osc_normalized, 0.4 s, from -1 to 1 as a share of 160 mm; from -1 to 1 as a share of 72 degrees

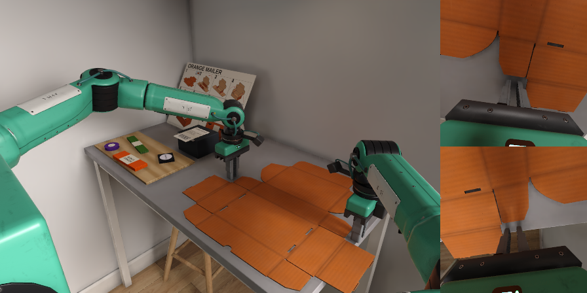R 733 -218 15, 1 0 -100, 100 3 1, 14. L 724 189 14, 0 0 -100, -100 -2 0, 13. Base. Camera 122 -395 525, 62 65 -44, 72 -69 -2

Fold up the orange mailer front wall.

[-0.029, 0.076, -0.022, 0.000, 0.000, 0.000, 0.74, -0.018, -0.083, -0.020, 0.000, 0.000, 0.000, 0.76, 0.000, 0.000, 0.000]
